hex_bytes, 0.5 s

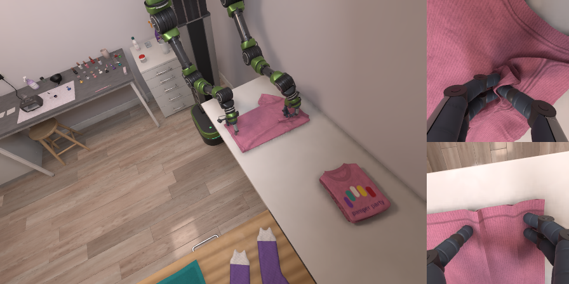R -24 990 730, 0 100 0, -40 0 92, 69, tips 0 -43 146, 12 43 147, -12 43 147. L 327 983 789, 0 100 0, 80 0 -60, 0, tips 0 7 146, 12 -5 146, -12 -5 147. Base. Camera 1009, -12 83 54, 99 15 0

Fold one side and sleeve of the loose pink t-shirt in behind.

80080080780080080044680075A8008008A38008008947FE8008117F77118198519E7800B219288005388C78005178D0800800800
